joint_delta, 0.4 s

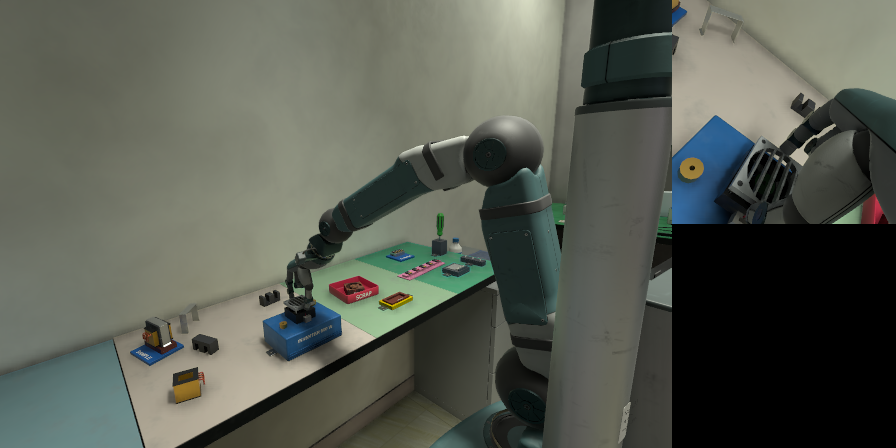R joints -15 5 114 21 10, 557 153 104, 2 11 -99, 99 12 3, 34, tips 15 14 124, 15 81 125, 6 45 64. Torso joints 482. Camera -162 460 469, 84 -50 -22, -52 -85 -5

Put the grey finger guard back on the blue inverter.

R500506507487500485t500507499i501493500m500500500
